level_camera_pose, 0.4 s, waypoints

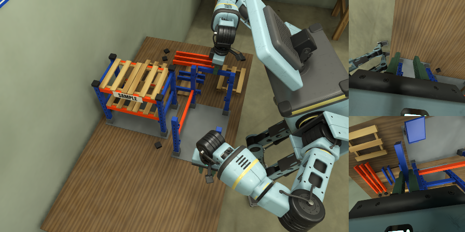R 153 921 899, -10 99 2, -30 -1 -95, 11. L 83 966 418, 0 100 -1, -95 0 30, 35. Base. Camera 1198, -4 82 57, 100 4 0
R538730475490599502470499405011 L521741354500600499405500530035 B500500500

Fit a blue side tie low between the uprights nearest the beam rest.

R538749475490599503473500404000 L521741355 B499500500
